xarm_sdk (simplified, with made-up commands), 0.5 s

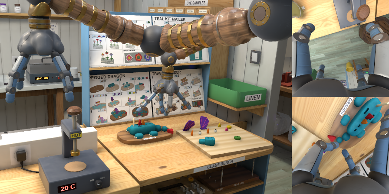R 681 -335 995, 3 -1 -100, 79 -61 2, 20, tips 0 -20 179, 145 0 159, 0 20 179, -143 0 160. L 675 448 1258, 0 0 -100, 0 -100 0, 195, tips 0 110 179, 110 0 179, 0 -110 179, -110 0 179. Base. Camera -66 1056 1490, 51 -82 -26, -84 -54 4
right.set_servo_cartesian([680.6, -334.7, 994.7, 178.6, -0.6, 52.3])
right.set_gripper_position(87)
right.move_thumb(0.0, -19.8, 179.1)
right.move_index(144.6, 0.0, 158.9)
right.move_middle(0.4, 19.7, 179.5)
right.move_ring(-142.9, 0.2, 160.3)
left.set_servo_cartesian([675.4, 448.0, 1257.6, -179.9, 0.2, 0.0])
left.set_gripper_position(850)
left.move_thumb(0.0, 109.8, 178.8)
left.move_index(109.7, 0.0, 178.8)
left.move_middle(0.0, -109.8, 178.8)
left.move_ring(-109.8, 0.0, 178.8)
base.move(0.0, 0.0, 0.0)

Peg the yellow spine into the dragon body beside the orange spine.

right.set_servo_cartesian([606.4, -427.6, 994.7, 178.9, -0.2, 55.1])
right.set_gripper_position(88)
right.move_thumb(0.0, -20.3, 179.2)
right.move_index(146.5, 0.0, 156.9)
right.move_middle(0.4, 19.9, 179.5)
right.move_ring(-145.7, 0.2, 157.5)
left.set_servo_cartesian([675.5, 448.7, 1257.2, -179.9, 0.1, 0.0])
base.move(0.0, 0.1, 0.0)
